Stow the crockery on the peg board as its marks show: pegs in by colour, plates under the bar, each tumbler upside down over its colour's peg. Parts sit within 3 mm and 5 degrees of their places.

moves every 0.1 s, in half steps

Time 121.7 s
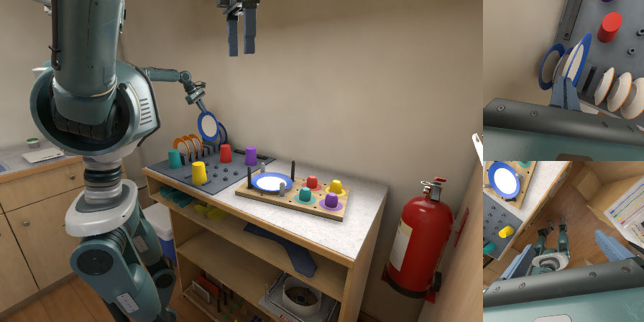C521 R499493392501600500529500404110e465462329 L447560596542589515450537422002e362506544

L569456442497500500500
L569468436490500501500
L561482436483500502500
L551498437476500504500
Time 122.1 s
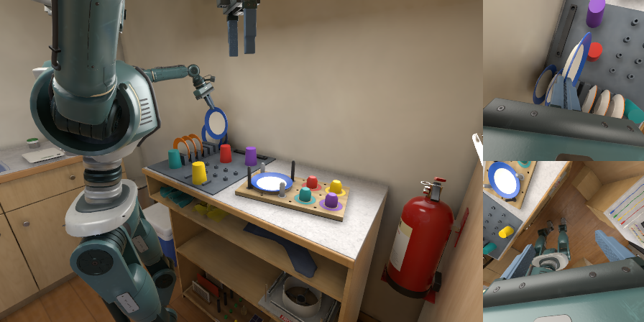C521 R499494392501600500529500404110e465462329 L460555582540591508450529419002e369511548

L542510437467500504500
L537518437465500504500
L535522438462500503500
L534522437462498503500
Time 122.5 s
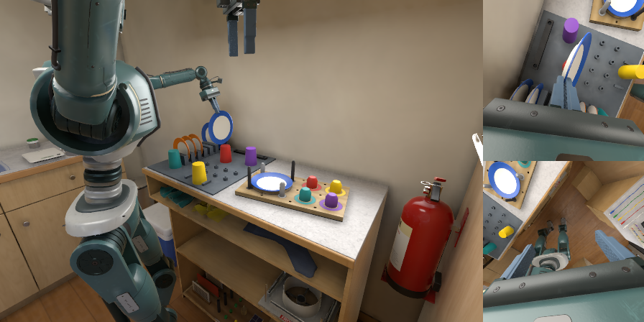C521 R499494392501600500529500404110e465462329 L467558571538592487449508414002e378519551

L534520437460498502500
L534520437462496501500
L537520437462494501500
L537520437462492501500
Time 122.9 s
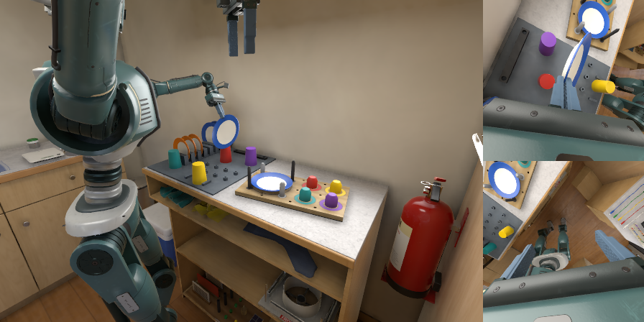C521 R499493392501600500529500404110e465462329 L476563556537584460453480414002e385526551

L537520437463490499500
L539520437465488498500
L539520437466486499500
L541520436465484501500
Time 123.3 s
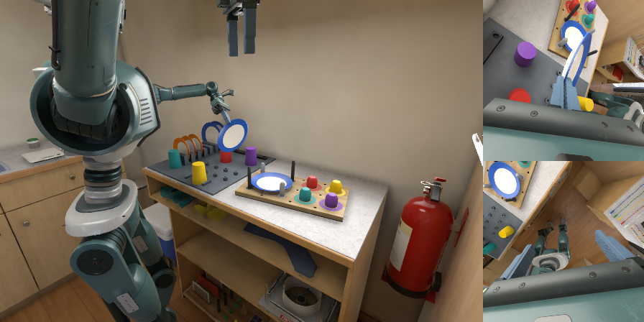C521 R499494392501600500529500404110e465462329 L484568542543571444461458418002e389531551

L541520436466482502500
L541520439469480502500
L541520439470478504500
L539520440470478506500e510518496
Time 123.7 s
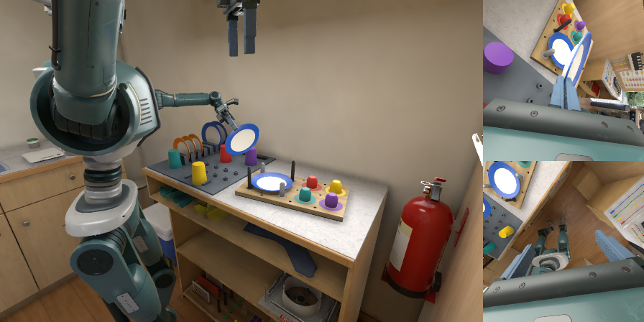C521 R499494392501600500529500404110e465462329 L492572531549560437473442423002e391537550

L538520441473476509500
L539520446474476511500
L538522444473476512500
L538522444474476514500
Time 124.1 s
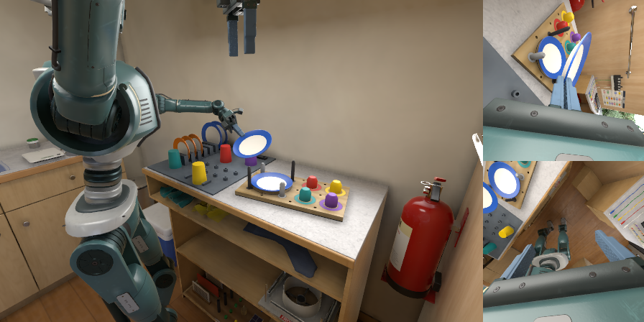C521 R499494392501600500529500404110e465462329 L501577517557551436494424435002e395542549

L536522446476474515500
L536520446476476518500
L535520447476478521500
L536520448476478521500
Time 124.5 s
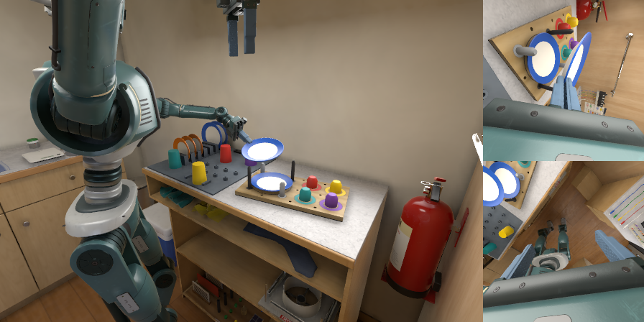C521 R499494392501600500529500404110e465462329 L509582506562548438515415449002e400546547

L534522451477478519500
L529524455478482518500
L522526465481486515500
L516526476487490510500
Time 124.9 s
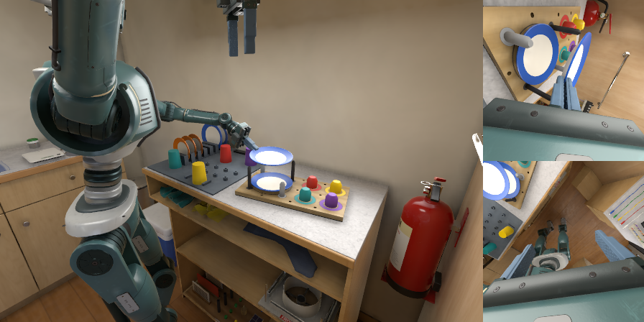C521 R499494392501600500529500404110e465462329 L514587498563548439531412463002e406550544

L507522487
L501512496499498501500
L500504497497500500500
hold
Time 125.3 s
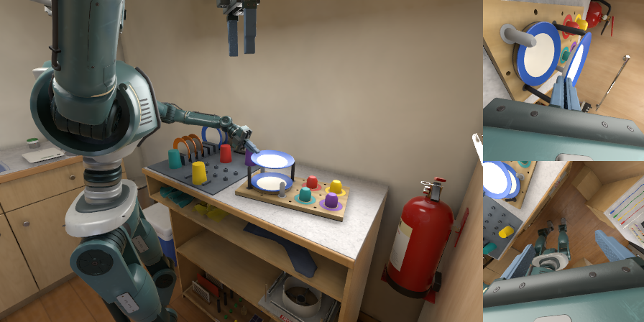C521 R499494392501600500529500404110e465462329 L515590496564547439534412467002e408552543

L500500500
hold
L499500501
L500504500
L501514501500498500500
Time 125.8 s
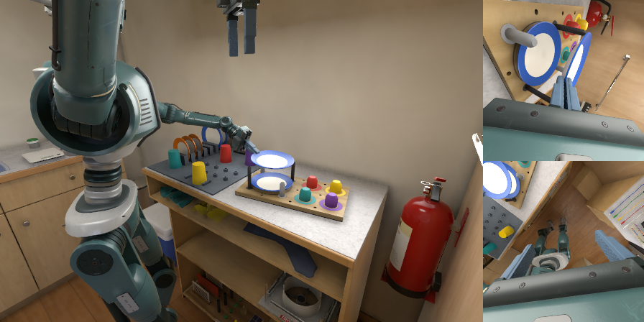C521 R499494392501600500529500404110e465462329 L515590496564547439533412467002e408553543

L501524501499498501500e503504497
L499536501497498500500
L499542501
L500546500
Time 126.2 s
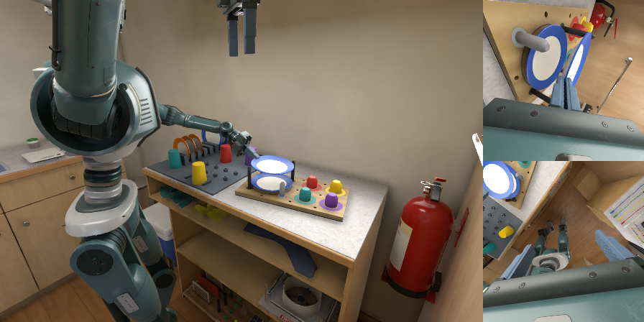C521 R499494392501600500529500404110e465462329 L515596496564547439534412468002e408555541

L501546499
L499548499
L500544500
L500536500
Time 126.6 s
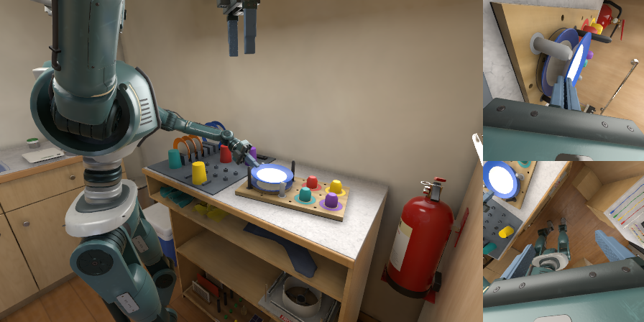C521 R499494392501600500529500404110e465462329 L515607496564547439534412468002e409561538

L500528500
L500520500
L500512500
L500506500
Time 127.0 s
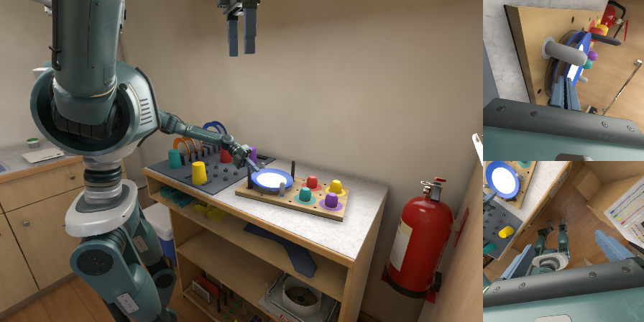C521 R499494392501600500529500404110e465462329 L515612496564547439534412468002e409564536

hold
hold
hold
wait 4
L500498500500500500510
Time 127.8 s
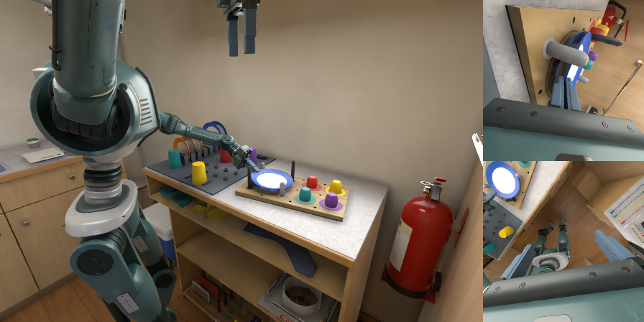C521 R499494392501600500529500404110e465462329 L515613496564547439534412468002e409564536

L500498500500500500506
L497498503
L493498507
L483494517
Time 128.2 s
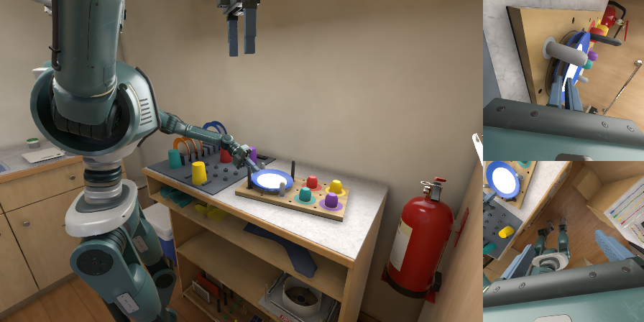C521 R499494392501600500529500404110e465462329 L515612497564547439534412468007e409563536

L468488528
L460476536
L455462540
L457456544504504501500e460452533
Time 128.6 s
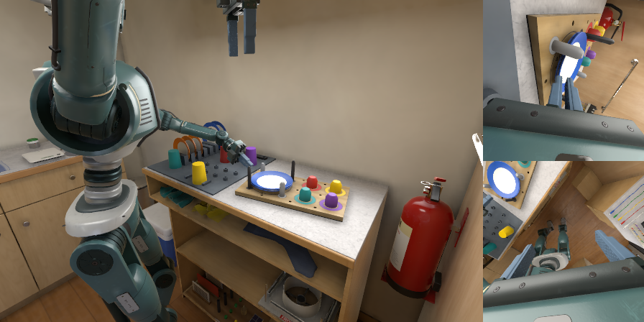C521 R499494392501600500529500404110e465462329 L507607504564547440534412468007e401559540

L461462543513506504500
L468472539520512506500
L471484536527516508500
L474492536531516509500
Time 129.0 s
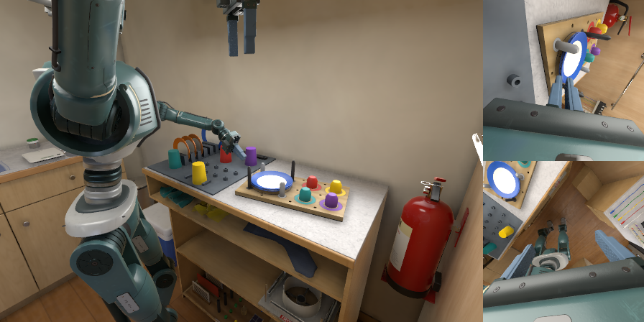C521 R499494392501600500529500404110e465462329 L500601512558558442535419453007e396549546

L474494539532516511500
L472494540532516511500
L472492543532516508500
L471490548532516505500
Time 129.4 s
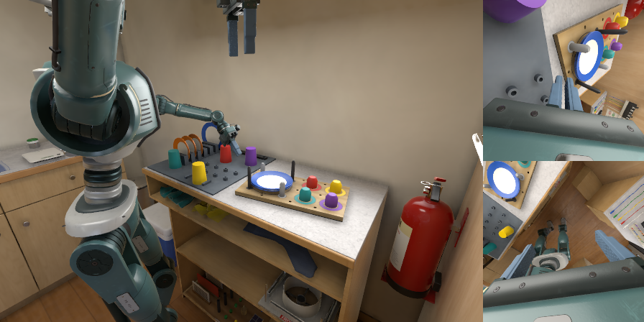C521 R499494392501600500529500404110e465462329 L494599521547574452533435432007e395542549

L469488552534516504500
L468486553534516504500
L466486557534518504500
L463484563535518502500
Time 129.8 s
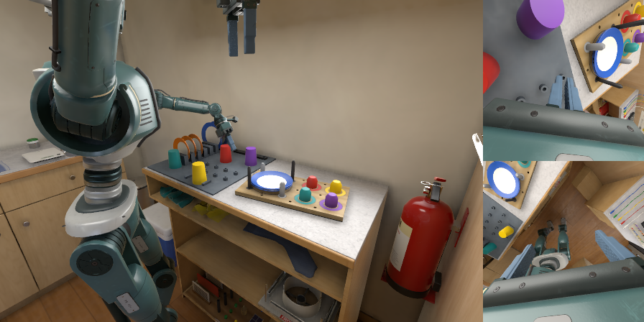C521 R499494392501600500529500404110e465462329 L487597533540585466525455414007e392536550

L462482567534518501500
L459480570533520499500
L459478573533520499500
L455476577531522498500
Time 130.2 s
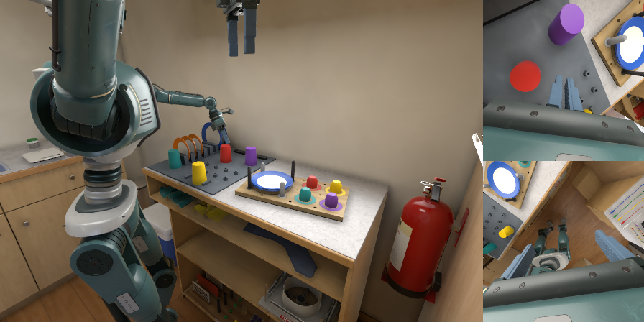C521 R499494392501600500529500404110e465462329 L480593545537591481513474404007e385529551

L453476581530522496500
L452474585530524496500
L452472585530524496500
L449470588530526496500
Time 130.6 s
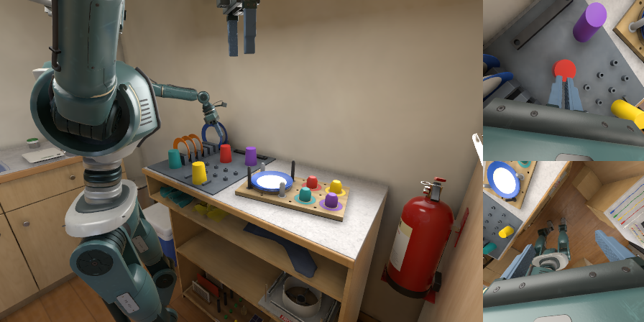C521 R499494392501600500529500404110e465462329 L470587563537593495496496400007e377520550

L447470589527526496500
L447470589526526498500
L447470592526528498500
L447470592524530499500
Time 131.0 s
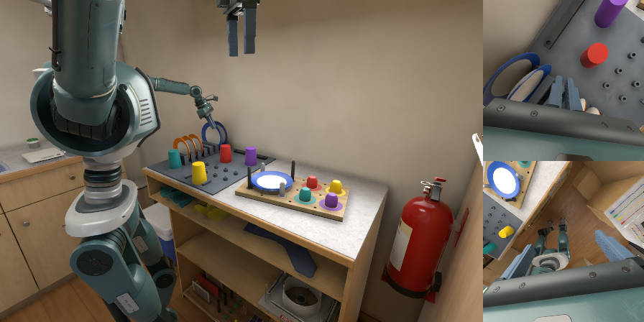C521 R499494392501600500529500404110e465462329 L457580584540592507474518405007e370513548

L444468592524530499500
L447472589524528499500
L452476585523526500500
L465488567518520502500
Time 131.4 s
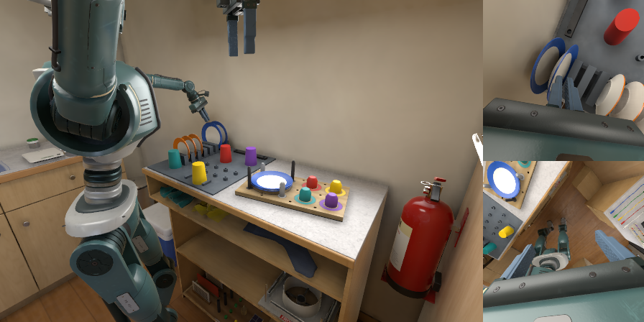C521 R499493392501600500529500404110e465462329 L448575601542590513458532415007e368511547

L482498542511512500500
L494504520506506500500
L498502507
L500500503501500501500
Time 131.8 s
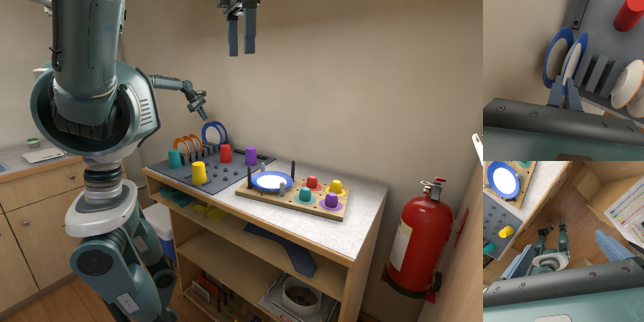C521 R499494392501600500529500404110e465462329 L444574609543589515451537421007e369512548

hold
hold
L503506500500500500517
L506510500
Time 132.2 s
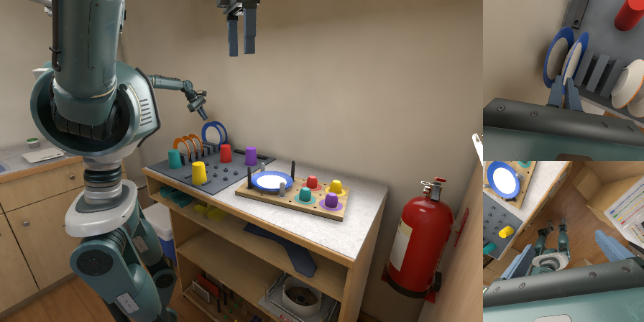C521 R499494392501600500529500404110e465462329 L444574609542589516451537421007e369512548

L508516500
L511522503499502501500
L513524504
L513524504
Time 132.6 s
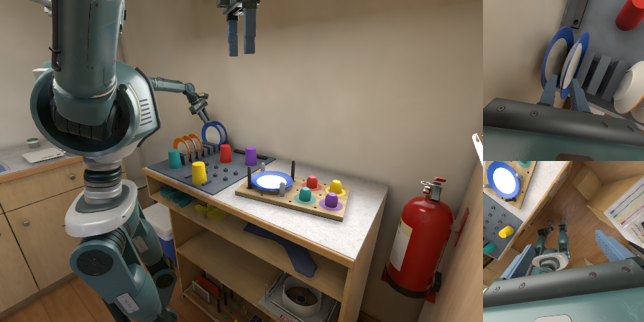C521 R499494392501600500529500404110e465462329 L446578610542590515450536421024e372515549

L508518503
L504512501
hold
hold
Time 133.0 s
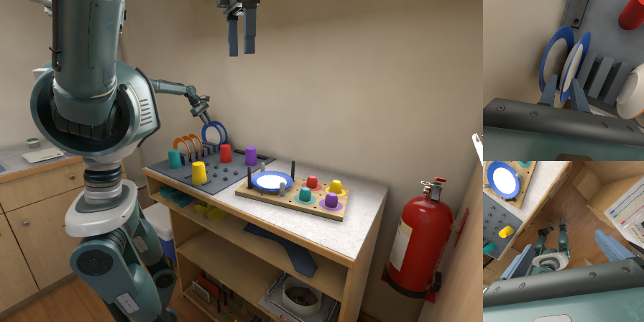C521 R499494392501600500529500404110e465462329 L447581610542590515450536422024e373517549

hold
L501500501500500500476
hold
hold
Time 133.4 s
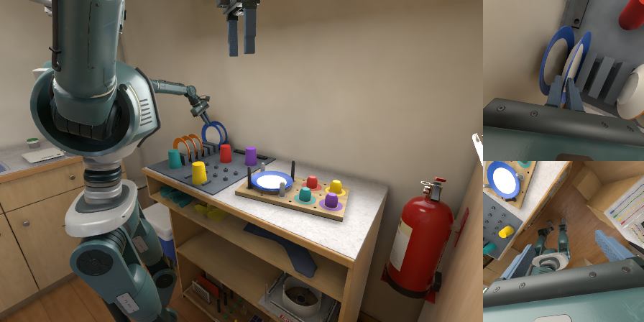C521 R499494392501600500529500404110e465462329 L448581611542590515450536422010e374517549

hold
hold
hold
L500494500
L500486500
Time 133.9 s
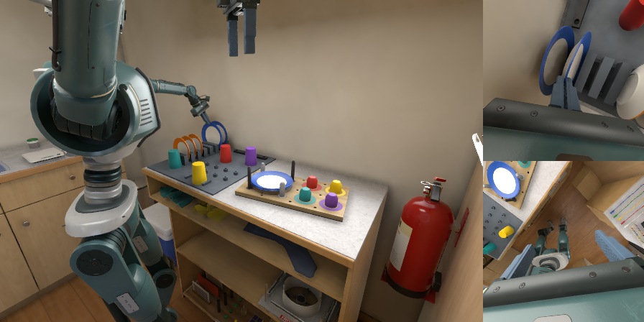C521 R499494392501600500529500404110e465462329 L448581611542590515450536421002e374517549

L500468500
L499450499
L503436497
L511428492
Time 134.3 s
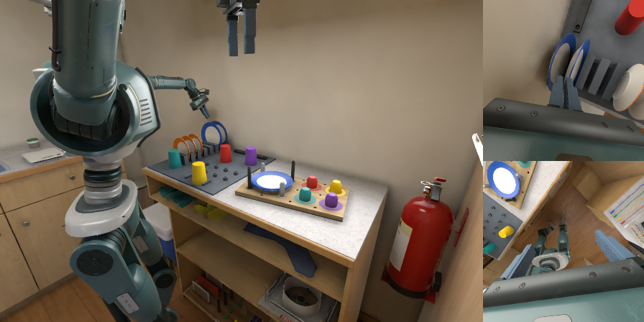C521 R499493392501600500529500404110e465462329 L448572610542590515450536421005e372515549

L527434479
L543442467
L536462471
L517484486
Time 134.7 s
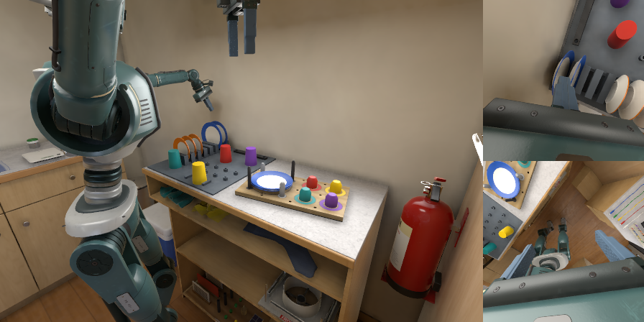C521 R499494392501600500529500404110e465462329 L455560605542590515450536422000e374516549

hold
hold
L500498500500500500524
L500494500
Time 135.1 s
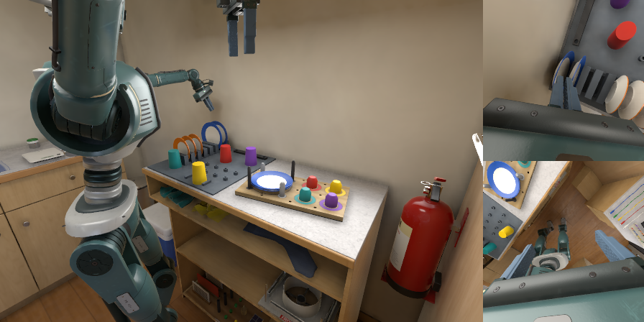C521 R499494392501600500529500404110e465462329 L455560605542590515450536421004e374516549

L500488500
L500484500
L500480500
L500480500
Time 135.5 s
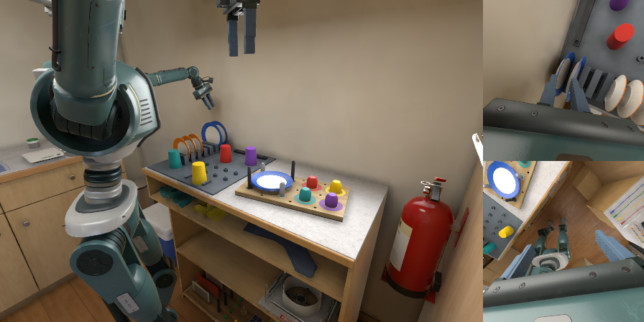C521 R499494392501600500529500404110e465462329 L455556605542590515450536421024e374516550

L500480500
L500482500
L500488500
L500492500
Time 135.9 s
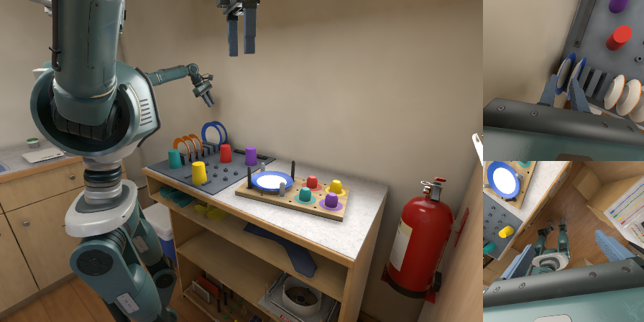C521 R499494392501600500529500404110e465462329 L455553605542590515450536421024e375517550

hold
L500498500
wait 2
L497504500
L493510501
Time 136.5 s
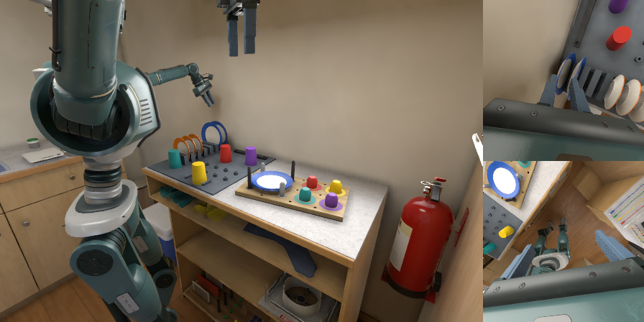C521 R499494392501600500529500404110e465462329 L455552605542590515450537421024e375517550

L484524507
L479542509
L469562514
L464572515
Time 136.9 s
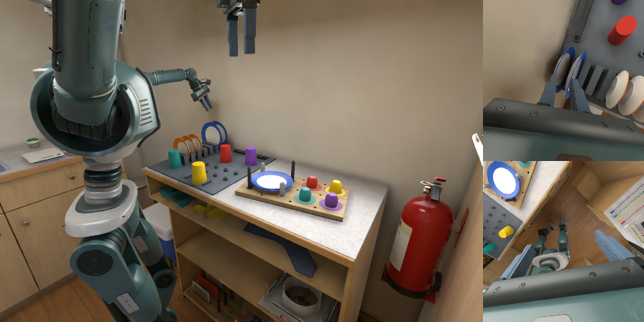C521 R499494392501600500529500404110e465462329 L450561606542590515450536422024e371514549

L466568516501498499500
L473558512
L483540508
L493524504
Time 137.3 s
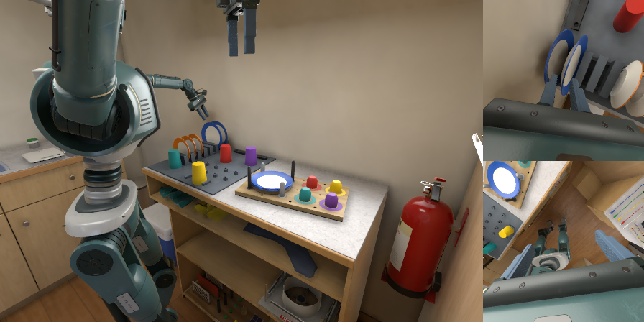C521 R499493392501600500529500404110e465462329 L445572609542589516451537421024e369512548

L497510503
hold
hold
hold
L503504500
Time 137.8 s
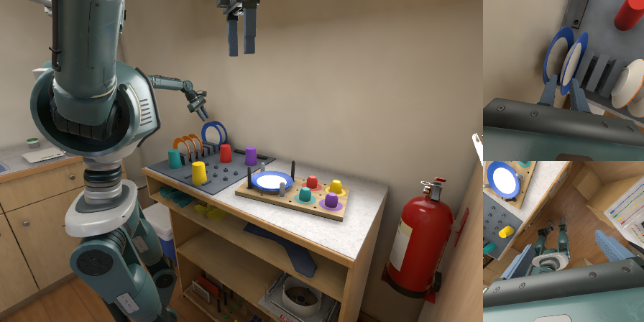C521 R499494392501600500529500404110e465462329 L444574609542589516451537421024e369512548

L506508500
L507516502
L508520503497502500500
L510522504
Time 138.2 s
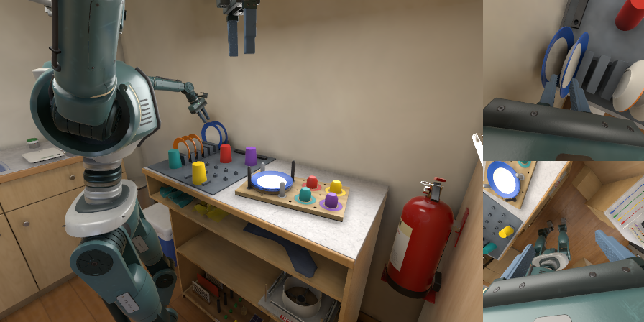C521 R499494392501600500529500404110e465462329 L445577610542589515451537421024e371514549

L513522504
L508518503
L504510501
L501504501
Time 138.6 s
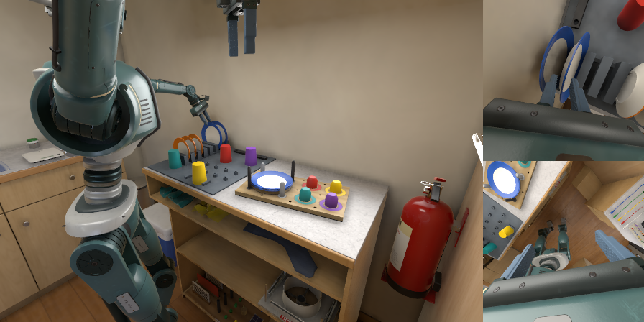C521 R499494392501600500529500404110e465462329 L447581610542589514450536421024e373517549

hold
hold
hold
L500500500500500500476
hold
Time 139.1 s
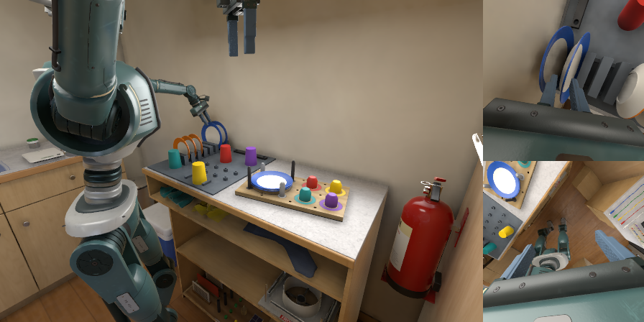C521 R499494392501600500529500404110e465462329 L447581610542589514450536421019e373517549

hold
hold
hold
hold
L500494500
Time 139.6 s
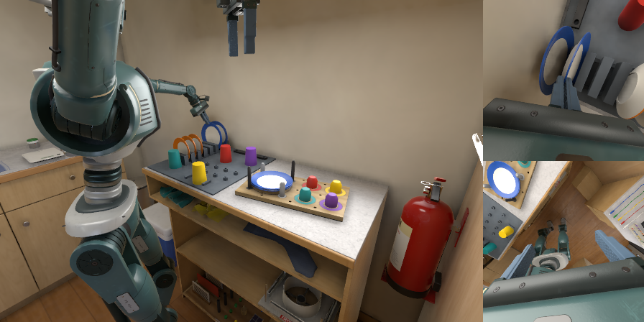C521 R499494392501600500529500404110e465462329 L447581611543589514450536421002e373517549

L500486500
L500470500
L499450499
L503438494
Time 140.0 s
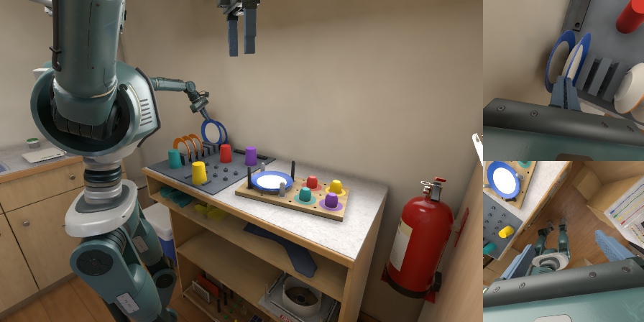C521 R499493392501600500529500404110e465462329 L447574611542589514450536421003e373516549

L510430490
L524432479
L542436465
L559446452
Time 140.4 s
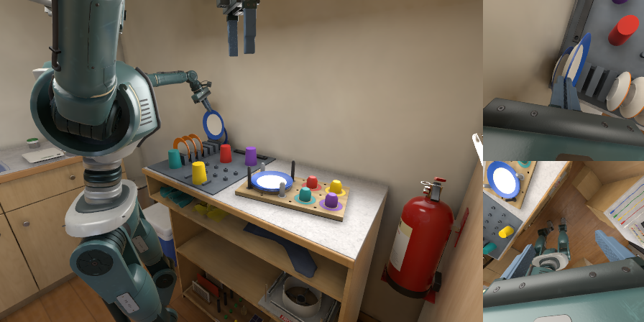C521 R499493392501600500529500404110e465462329 L454560605542590514450536421002e373515549

L569454445499500499500
L566466442494496500500
L558476445487492501500
L543490450479488501500
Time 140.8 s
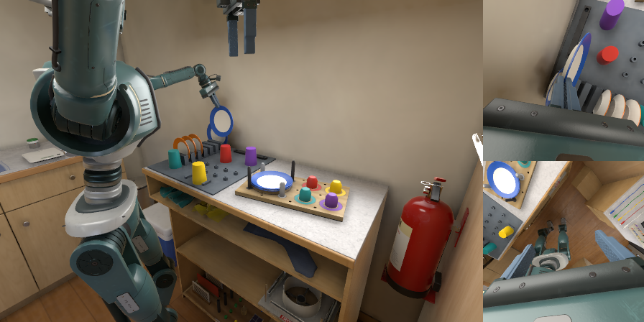C521 R499494392501600500529500404110e465462329 L466554595541590512452532418002e380521551

L531504454473486501500
L521512455472484502500
L518514455467482504500
L519514454467480504500
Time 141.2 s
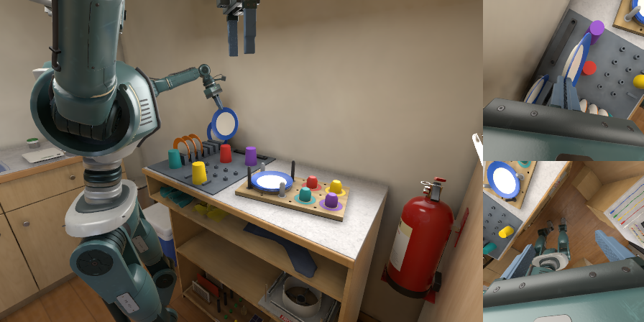C521 R499493392501600500529500404110e465462329 L471556584539592495464510407002e386524552

L524516452467480504500
L524518450469482502500
L527518447469482502500
L527518444467480504500e514508500
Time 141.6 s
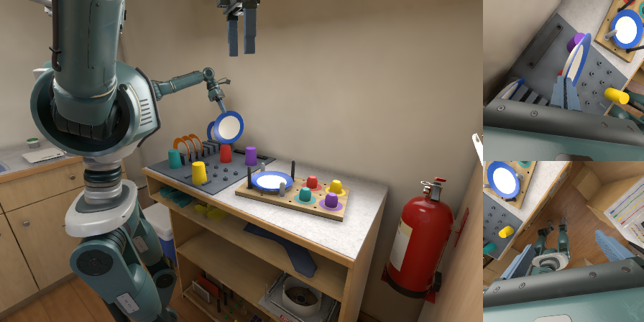C521 R499493392501600500529500404110e465462329 L477560573538590480478488403002e390527552

L528518440467480504500
L530518438467482504500
L531520434467482504500
L535522430467482504500
